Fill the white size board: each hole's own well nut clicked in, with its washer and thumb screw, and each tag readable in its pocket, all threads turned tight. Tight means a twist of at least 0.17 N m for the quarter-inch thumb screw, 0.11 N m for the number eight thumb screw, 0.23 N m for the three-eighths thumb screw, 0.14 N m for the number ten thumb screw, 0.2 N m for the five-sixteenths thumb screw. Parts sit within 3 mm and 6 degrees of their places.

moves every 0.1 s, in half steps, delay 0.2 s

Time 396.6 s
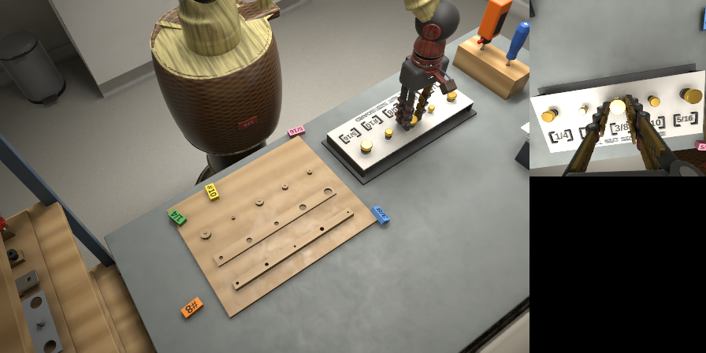C554 R570702432501600500406501465032e505557466

R496498501500620500500
R496498501500620500500
R496498501500620500500
R496498501500620500500
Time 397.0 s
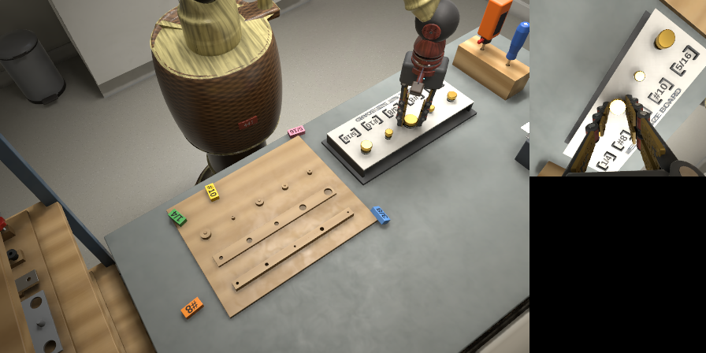C554 R570702432501600500411501546032e504557466

R496498501500620500500
R496498503500620500500
R496498503502620500500
R496498503502622500500
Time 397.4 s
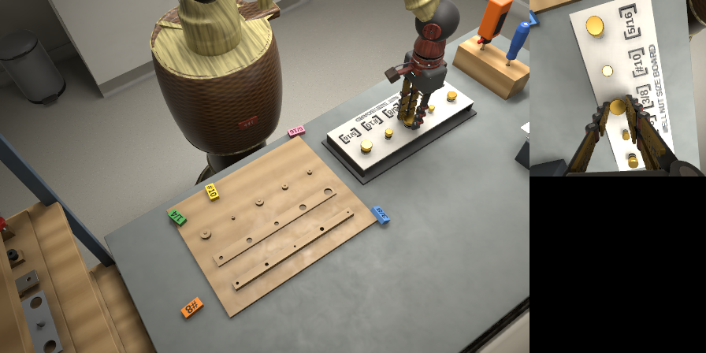C554 R570702432501600499474501597032e505557466

R496496503500622500500
R496496503500624500500
R496496503500622500500
R498496502502622500500
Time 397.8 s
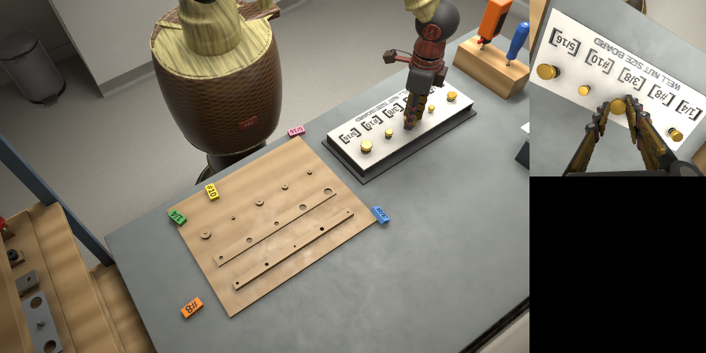C554 R570702432500600500554500584032e505557466

R498496500500624500500
R498496502500624500500
R496496503500622500500
R496496501500622498500
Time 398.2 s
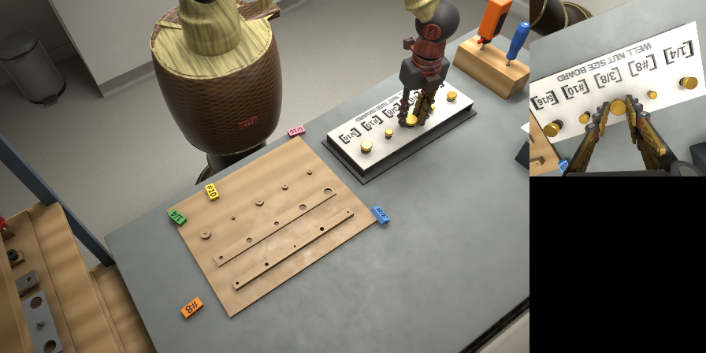C554 R570702432500600500599500516032e505557466

R496496503500622498500
R496496501500622500500
R496496503502622500500
R496496503502622500500
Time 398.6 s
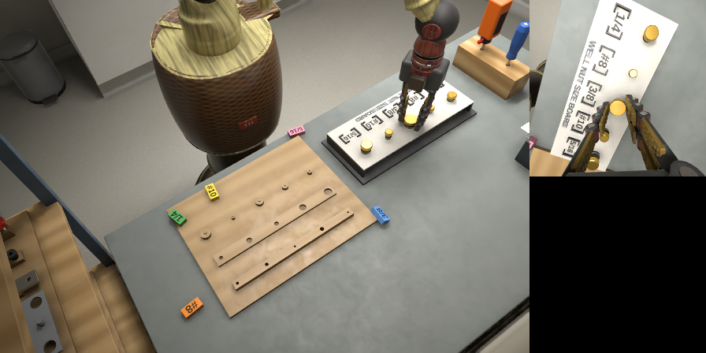C554 R570702432500600499579499438032e505557467

R496496501500624500500
R496496503500616500500
R496496503500576502500
R496496503500532500510
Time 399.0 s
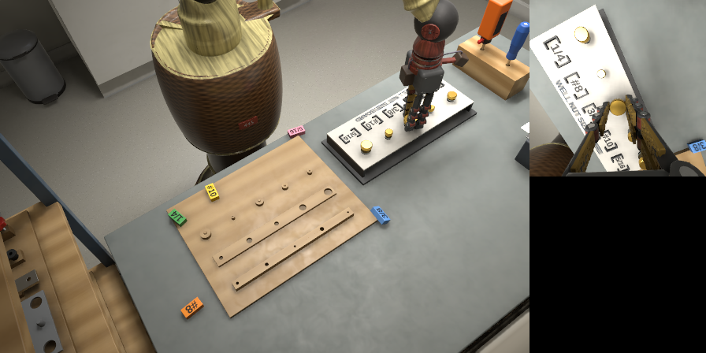C554 R570702432501600500507499400032e504557467

R496496503502508500508
hold
hold
hold
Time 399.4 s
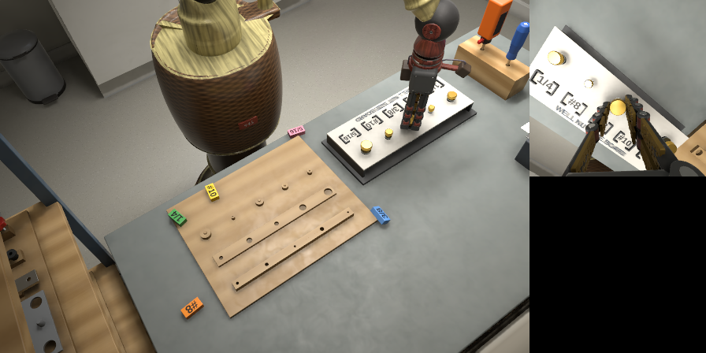C554 R570702432501600499474500403031e504557467

hold
hold
hold
R498494500
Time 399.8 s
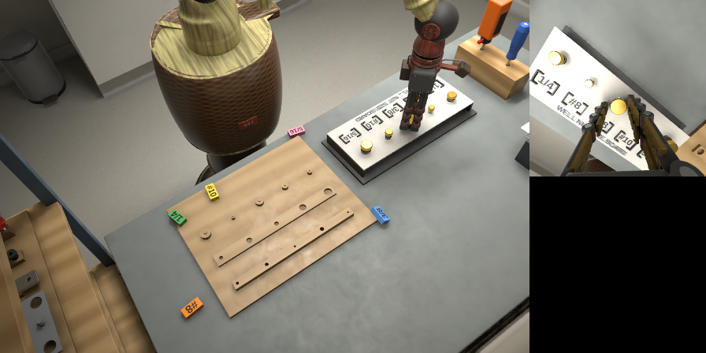C554 R570702432501600500473500404040e504557467

R498490500
R498484500
R496480501500498500486
R496476501500492500500
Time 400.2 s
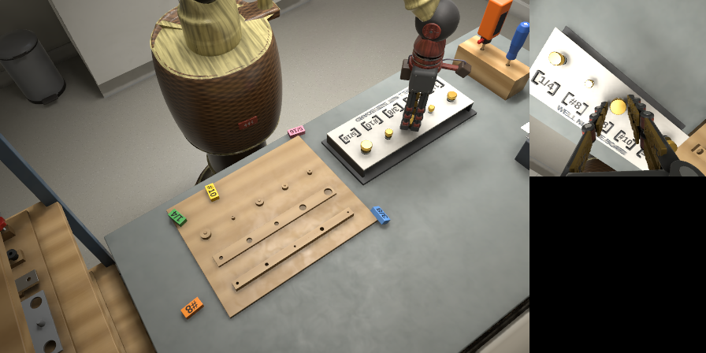C554 R570701432501600500473500404040e504557467

R496476501500484500500
R496474499500468500500
R493474497500452500500
R491476495500434500500
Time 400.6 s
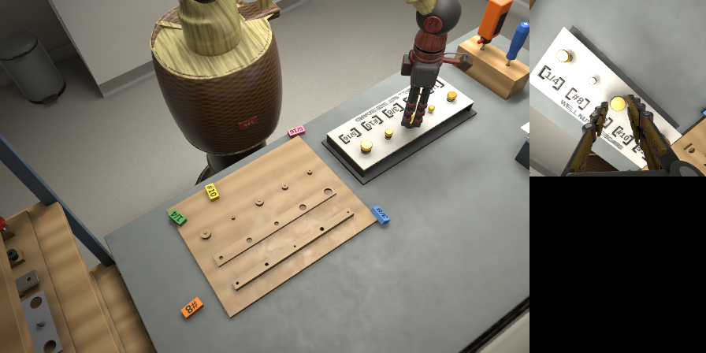C554 R570697432501600500481500402037e503555467

R489480496500418500500
R489484496500404500500
R489486494500398500500
R487490494502394500500
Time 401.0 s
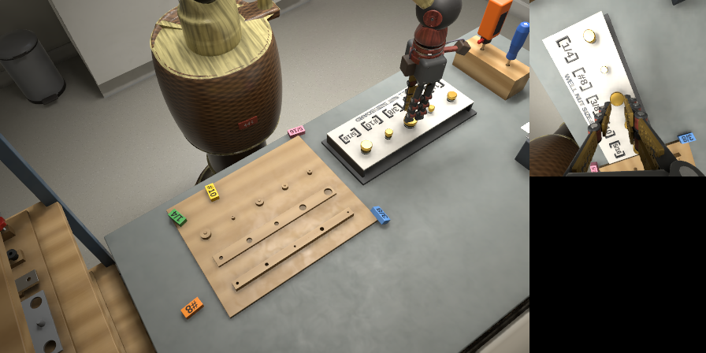C554 R569694431500600500530500404026e500553468

R487492494502392500500
R487494494500392500500
R487494494500392500500
R487496496500392500500
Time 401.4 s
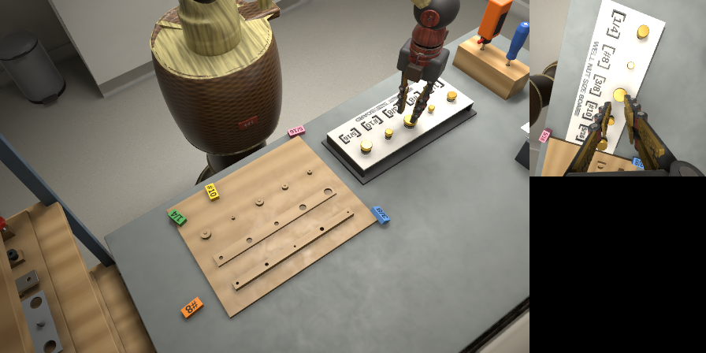C554 R567692430500600501586500449026e499552467

R487496496500394500500
R487498494500394500500
R487496494500392500500
R487498494500392500500
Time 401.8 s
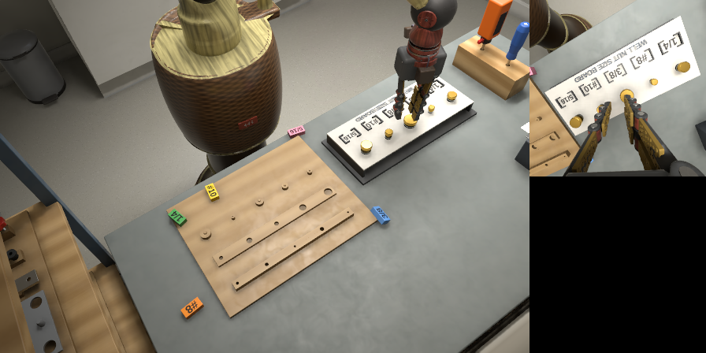C554 R565692429500600500598500521026e498551467

R487496494500392500500
R487498494500394500500
R487496494500394500500
R487498494500392500500
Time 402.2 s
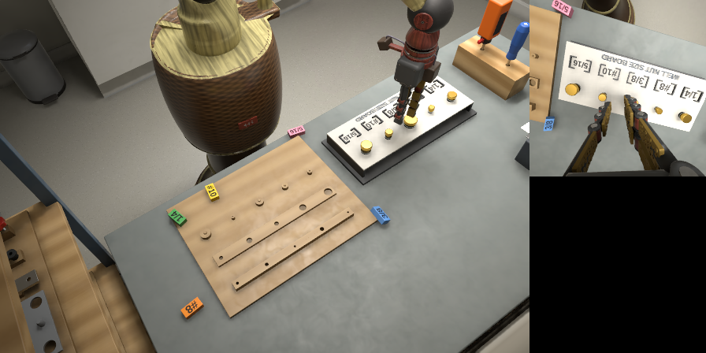C554 R563692427499600500557500582026e497551467

R489496494500392498500
R489498496500392498500
R489496496500394500500
R487498494500392500500
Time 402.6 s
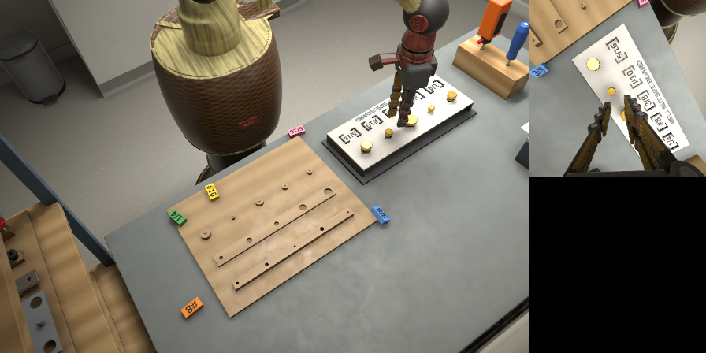C554 R561692426500600500485500599026e496551466

R487498494500392500500
R487498494500392500500
R487496494500394500500
R487498494500394500500
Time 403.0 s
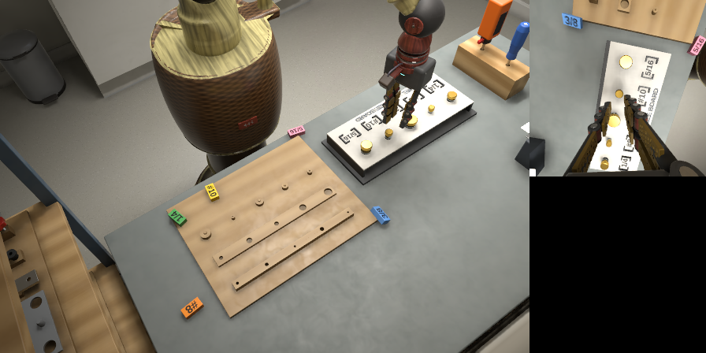C554 R559693424500600500422500562026e495550466

R487500496500394500500
R489500496500398500500
R489502496500404500500
R491506495502418500500
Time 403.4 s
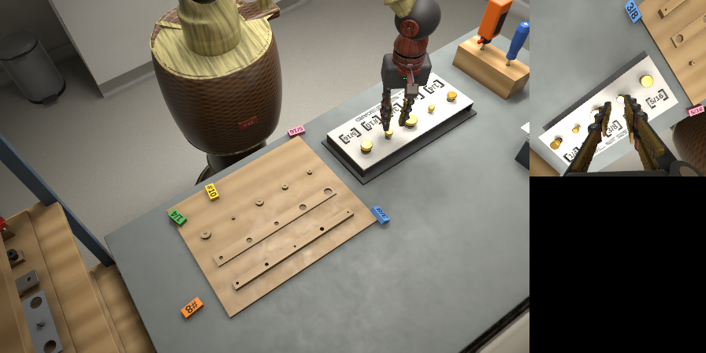C554 R557693423500600499400500493026e494550465

R491514497502434500500
R493518497500454498500
R494522499500470498500
R496520501500486500500
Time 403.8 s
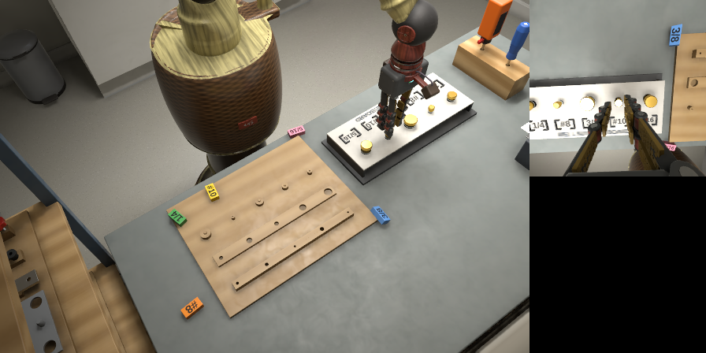C554 R555696422500600500418500443026e494551464

R496520503
R498514500
R496508501500500498474
R498502500
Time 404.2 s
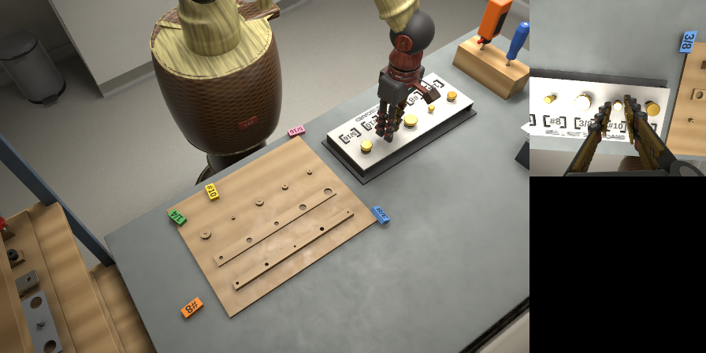C554 R555700422500600500423500436026e496553462

hold
hold
hold
hold
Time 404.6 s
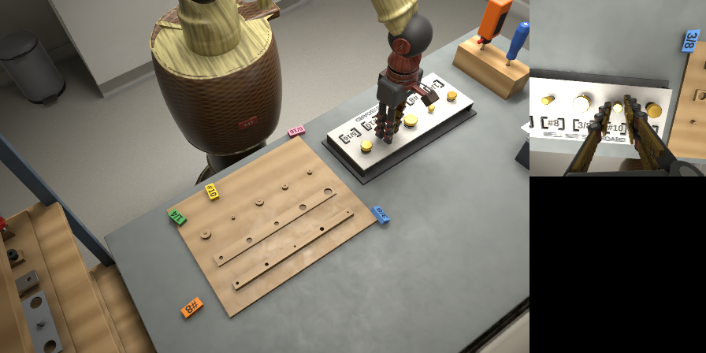C554 R555702422501600500423501436026e496554462

R496496501
hold
hold
hold
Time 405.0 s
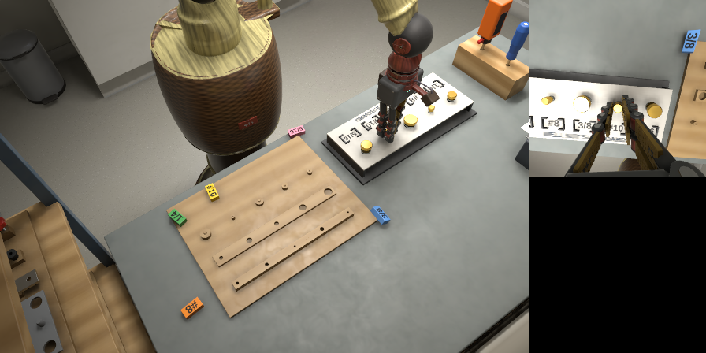C554 R555702422501600500423501436017e496554462

hold
hold
R496496501500546500500
R496496501500590500500
R496496501500616502500
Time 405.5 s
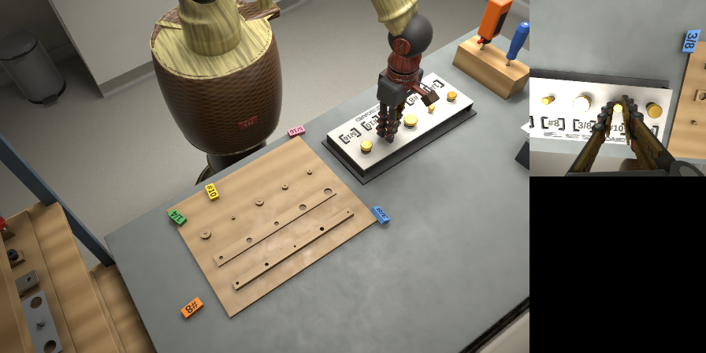C554 R555702422501600500422501437017e496554462

R496496501500616502500
R496496501500618502500
R496496503500618500500
R498496502500618500500
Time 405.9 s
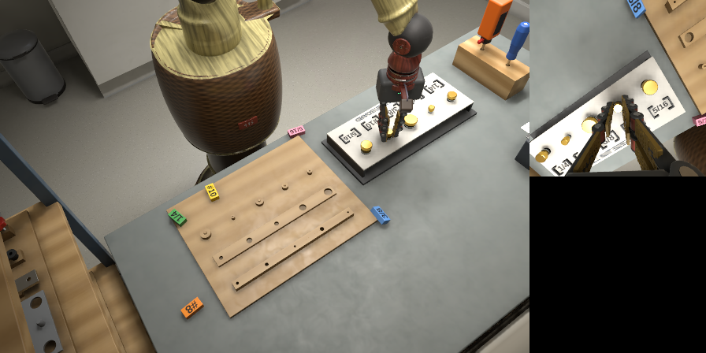C554 R555702422501600500401501510017e496554462

R498496502500618500500
R498496502500618500500
R498496502500618500500
R498496500500618500500
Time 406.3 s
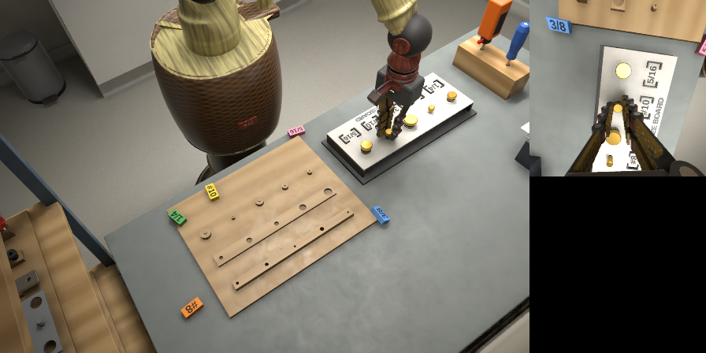C554 R555702422501600500440501580017e496554462

R500496500500618500500
R500494500500618500500
R500494500500618498500
R500494500500618498500
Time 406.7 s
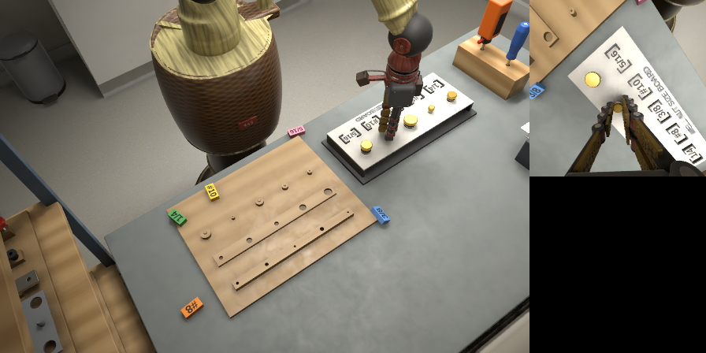C554 R555702422500600500517500598017e497554462

R500494500500618498500
R500494500500618500500
R500494498500618498500
R500494498500618498500
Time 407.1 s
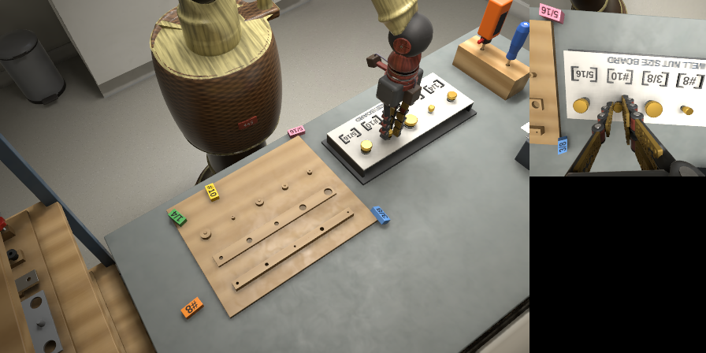C554 R555702422500600500584500554017e497554462

R500494498498618500500
R500494498498618500500
R498494498498618500500
R498494498500618498500
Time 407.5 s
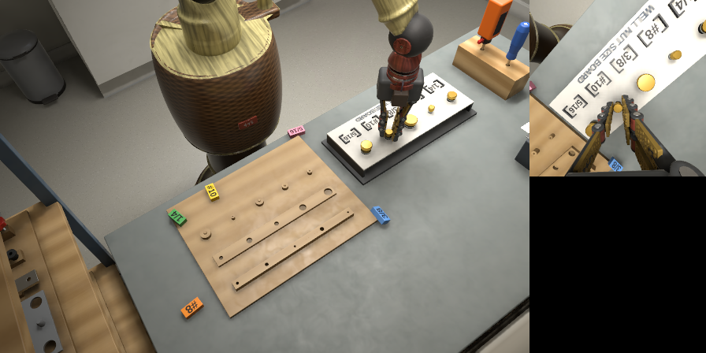C554 R555702422500600500597500476017e497554462

R498494498500618498500
R498494498498618500500
R498494498498618500500
R498494498498618500500
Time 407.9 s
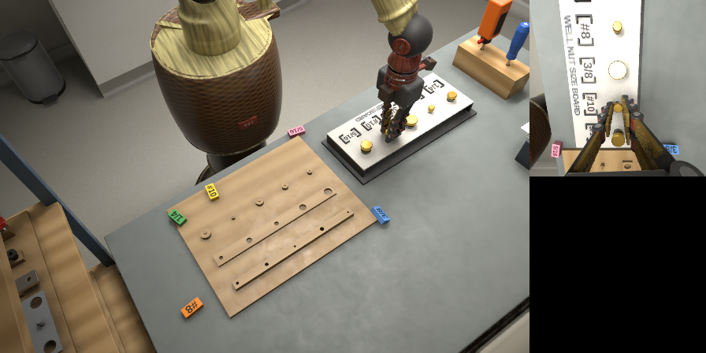C554 R555702422501600501548500412017e496554462

R496494499500610500510
R496494499500578500509
R496494499498542500500
R496494499498516500500
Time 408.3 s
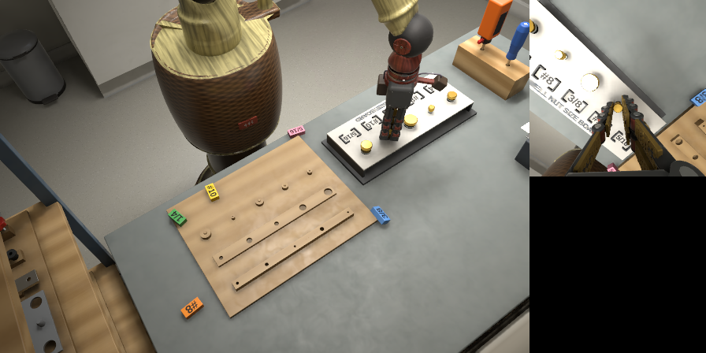C554 R555702422500600501473501404017e497554462

R498496500500496500500
R498498502500454500500
R498498502500410500500
R496496503500386500500
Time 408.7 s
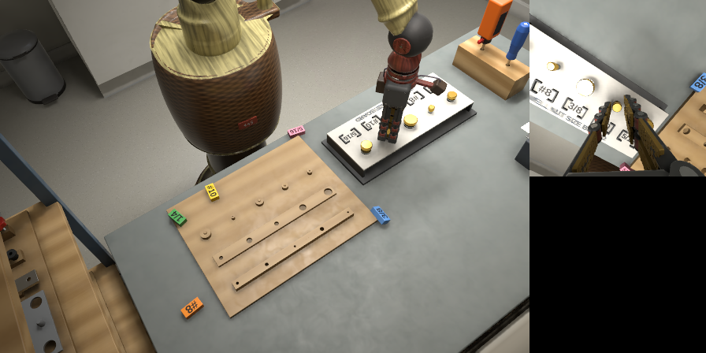C554 R555701422500600500466500406026e496554462

R496496501500382500500
R496496501500382500500
R498496500500382500500
R498496502500382500500
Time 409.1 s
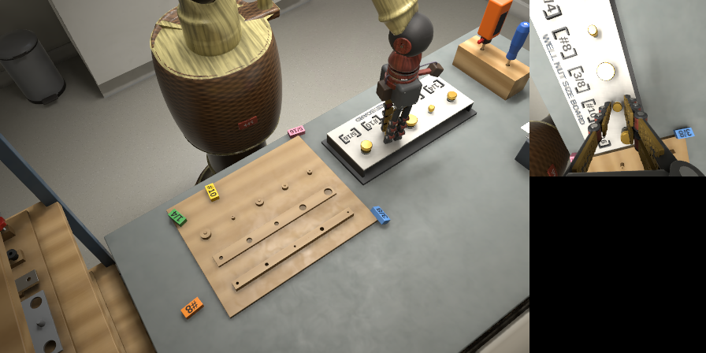C554 R555701422500600500541500409026e497554462

R498496500500382500500
R496498501502382500500
R496496501502382500500
R496496501500382498500
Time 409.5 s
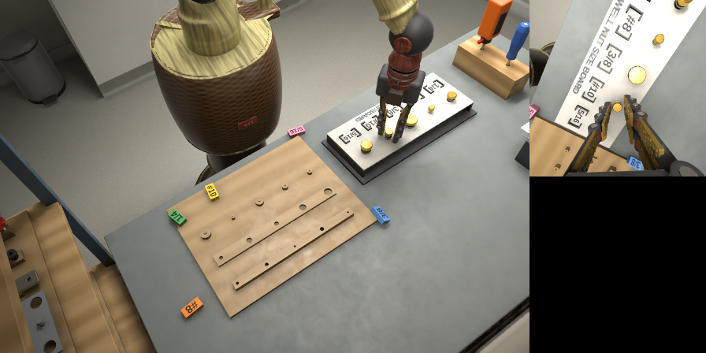C554 R555701422500600499595500468026e497554462

R498496500500380498500
R498498502500380500500
R498496500500382500500
R498496500500382500500
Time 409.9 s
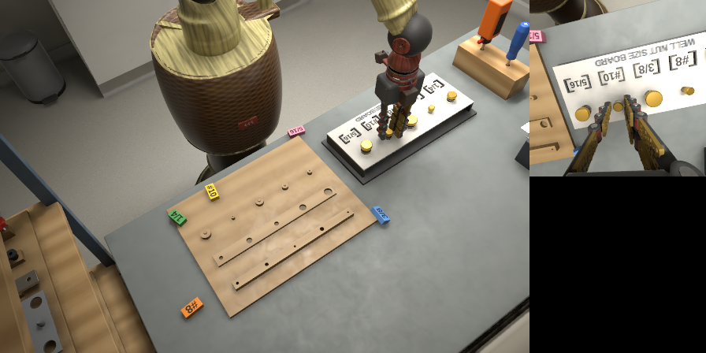C554 R555701422501600500588500548026e496554462

R496496501500382500500
R496498503500382500500
R498496502500382498500
R498496500500382498500
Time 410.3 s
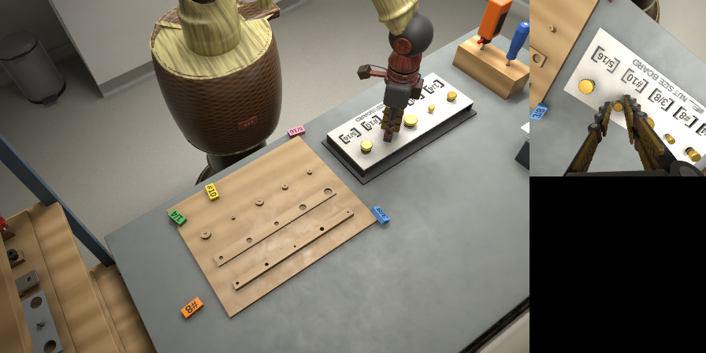C554 R555701422500600500524500597026e497554462

R498496500500382500500
R496498501500382500500
R498496500500380500500
R496496501500382498500
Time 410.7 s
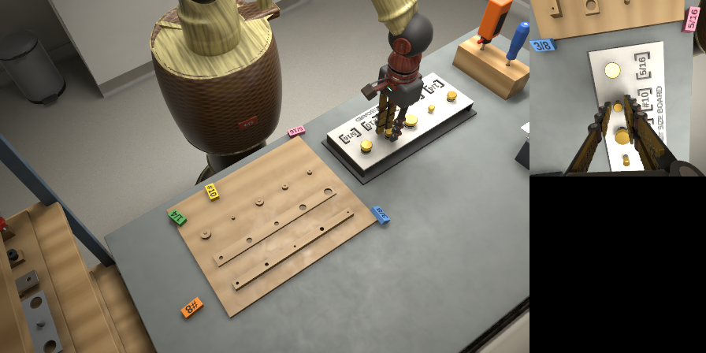C554 R555701422500600500445500584026e496554462

R498496502500382498500
R496498503500382500500
R498496500498380500500
R498496500500382498500
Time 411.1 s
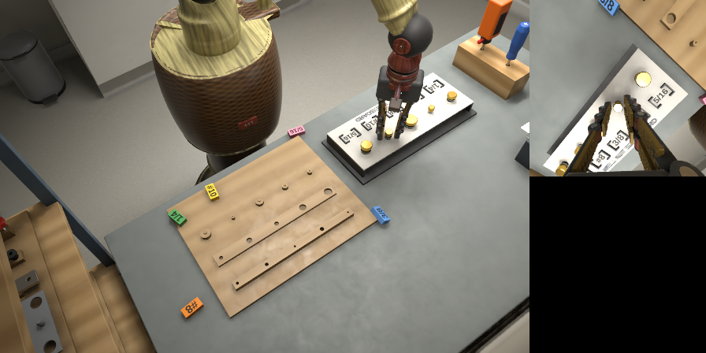C554 R555701422500600500401500517026e496554462

R498496500500388498474
R496496501500422500500
R496496501500458500500
R496498503500484500500
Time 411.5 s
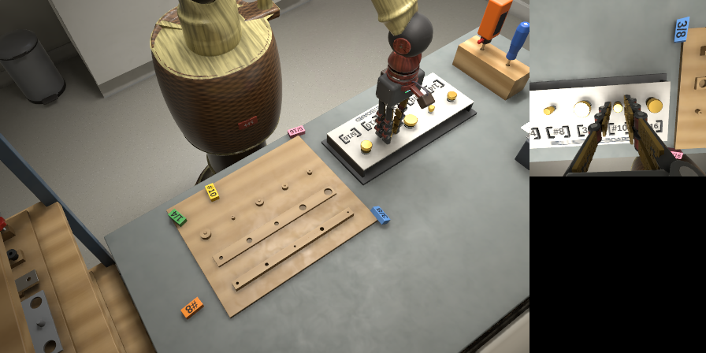C554 R555701422501600500419500441026e496554462

hold
hold
R496498501
hold
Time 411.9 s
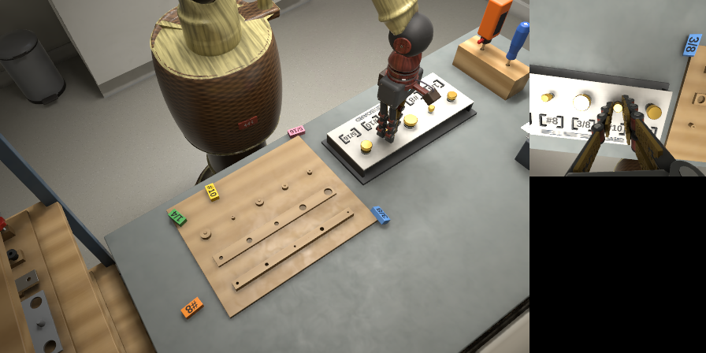C554 R555702422500600500426500432018e496554462

hold
R496498501500546500500
R496498501500592500500
R496498501500618500500
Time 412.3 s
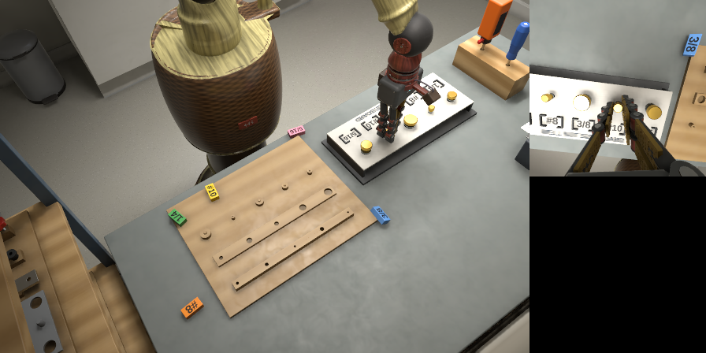C554 R555702422500600500425500434017e496554462

R496498501500618500500
R496498501500618500500
R496498501500618500500
R498498502500618500500
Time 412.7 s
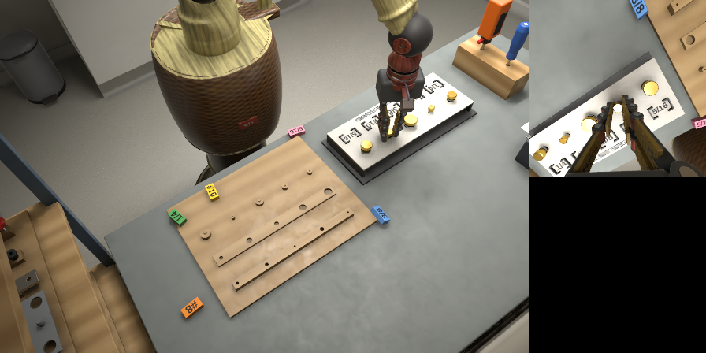C554 R555702422500600500400501507017e496554462

R498498502500618500500
R498498502500620500500
R498496500502620500500
R498496500500618500500
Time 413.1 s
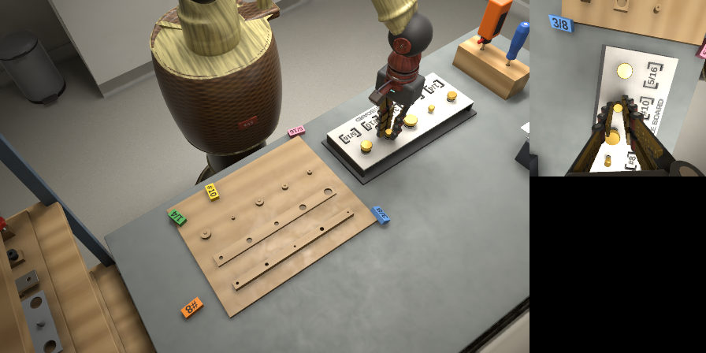C554 R555702422500600499437500578017e496554462

R498496500500618500500
R500496500500618498500
R500496500500618498500
R500496500500618498500
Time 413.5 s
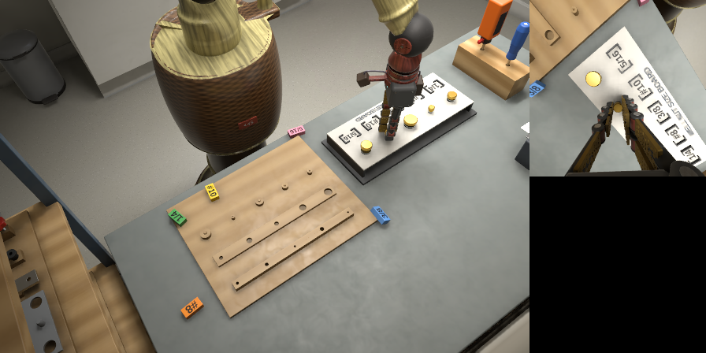C554 R555702422500600500515500599017e497554462

R500496500500618500500
R500496500500618500500
R500496500498618500500
R500496498498620500500
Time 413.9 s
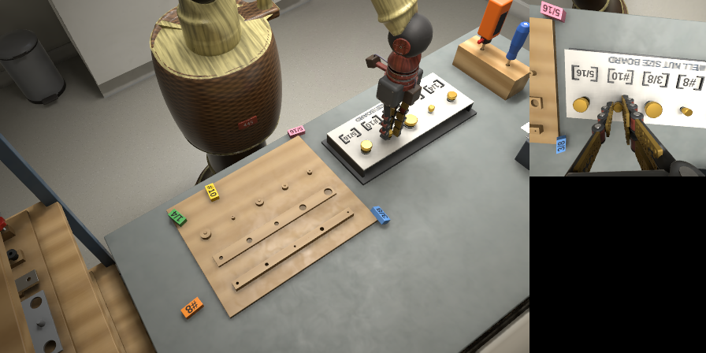C554 R555702422500600500583500556017e497554462

R500496498498620500500
R498496498500618498500
R498496498500618498500
R498496498498618500500
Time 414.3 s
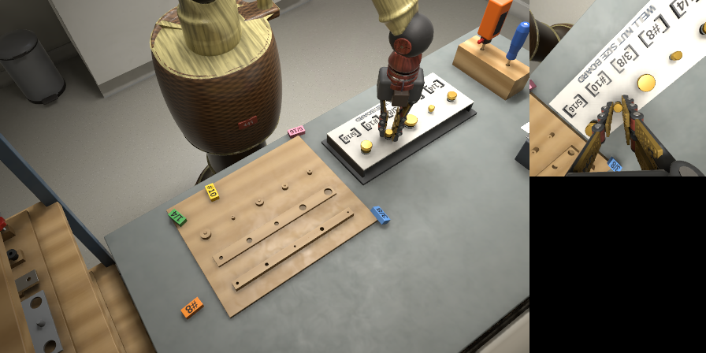C554 R555702422500600500597500477017e497554462

R498496498498618500500
R498496498498618500500
R498496498500618500500
R498496498500618500500
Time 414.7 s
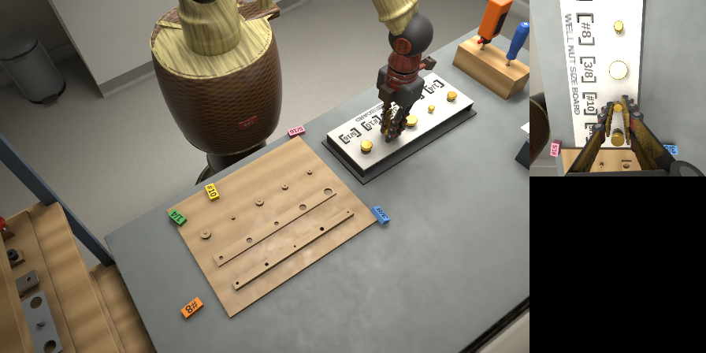C554 R555702422500600500549500413017e497554462

R498496498500612500510
R496496499498580500509
R496496499498542500500
R496496499500516500500
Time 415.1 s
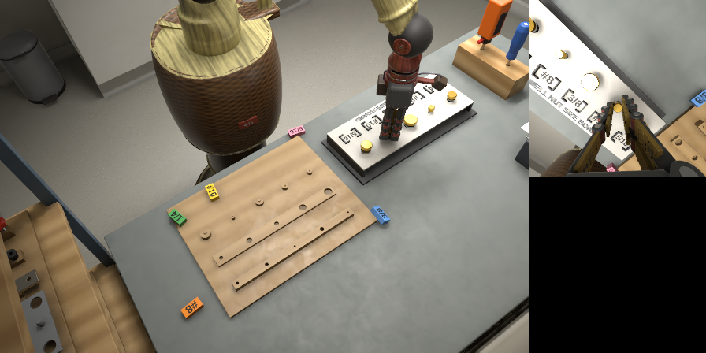C554 R555702422500600500473500404017e497554462

R498496500500496500500
R498496502500454500500
R498496502500410500500
R496496503500386500500
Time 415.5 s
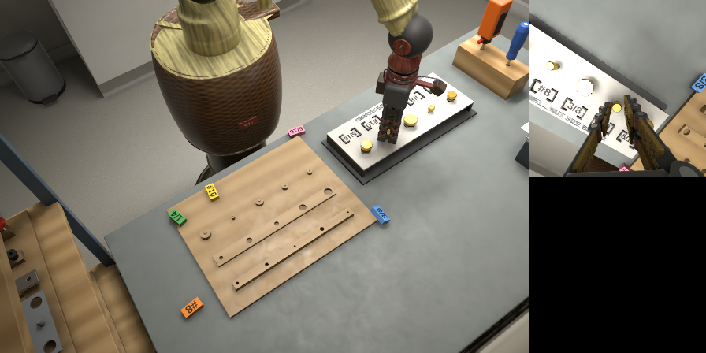C554 R555702422500600500466500406026e497554462

R496496501500382498500
R498496500500382498500
R498496500500382500500
R498496500500382500500
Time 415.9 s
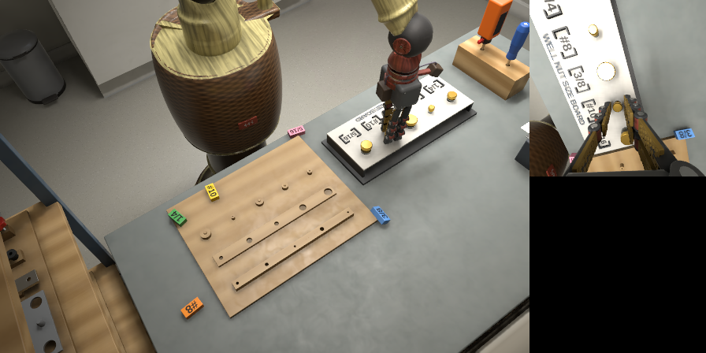C554 R555702422501600500541500409026e496554462

R496496503500382500500
R496496501500382500500
R496496501500382500500
R498498500500382500500
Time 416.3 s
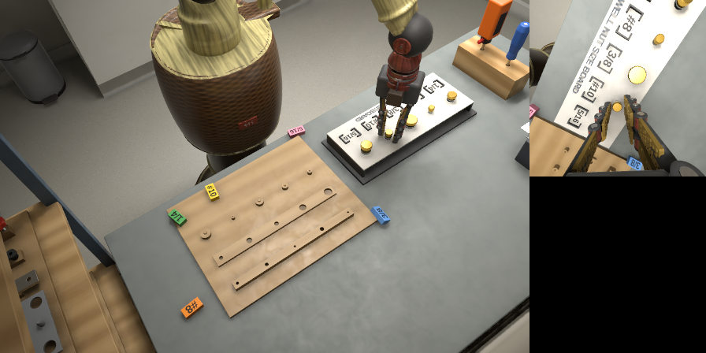C554 R555702422500600500595500468026e496554462

R498498500500382500500
R498496502500380500500
R498496500500380500500
R496496501500382500500
